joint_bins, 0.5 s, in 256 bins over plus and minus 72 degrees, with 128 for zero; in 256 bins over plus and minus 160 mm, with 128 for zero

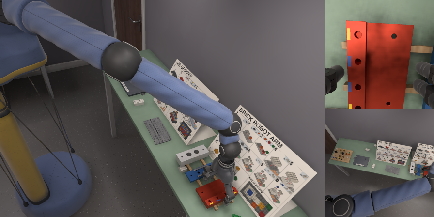R joints 80 82 -126 48 -52 28 -5, 404 -1109 45, 0 0 -100, 32 95 0, 110, tips 0 -67 177, 15 65 178, -15 65 178. Torso joints 912. Base. Camera -207 -1364 1004, 54 54 -65, 73 -69 4

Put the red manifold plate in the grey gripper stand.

125 127 128 127 131 129 130 185 128 128 128 128 128 128 128 128 128 128 128 128 128
